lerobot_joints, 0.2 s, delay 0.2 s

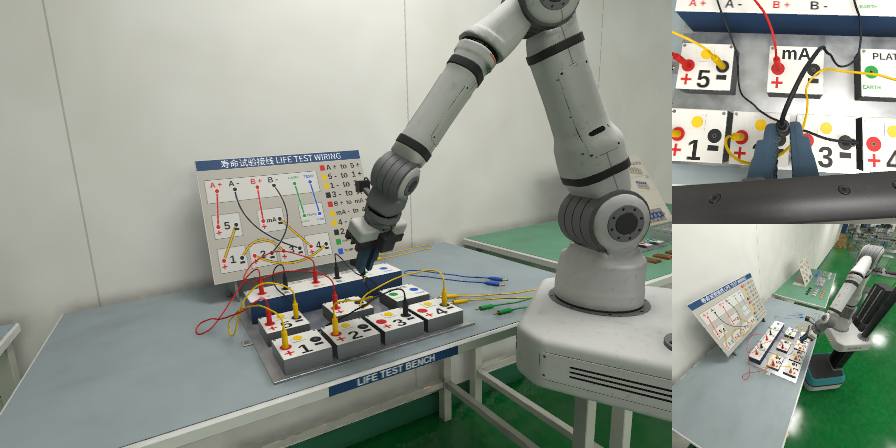R joints -39 14 129 -54 35 107, 464 197 177, 47 -22 -86, -39 -92 2, 11. Torso joints 512. Base. Camera 33 874 421, 58 -79 -19, -81 -58 -7
{"j1.pos": -39.3, "j2.pos": 14.1, "j3.pos": 128.9, "j4.pos": -54.3, "j5.pos": 34.9, "j6.pos": 107.2, "grip.pos": 10, "t1.pos": 511.7, "forward.pos": 0.0, "left.pos": 0.0, "turn_left.pos": 0.0}

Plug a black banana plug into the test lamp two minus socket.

{"j1.pos": -43.2, "j2.pos": 25.7, "j3.pos": 129.4, "j4.pos": -72.2, "j5.pos": 35.0, "j6.pos": 134.7, "grip.pos": 0, "t1.pos": 511.7, "forward.pos": 0.0, "left.pos": 0.0, "turn_left.pos": 0.0}
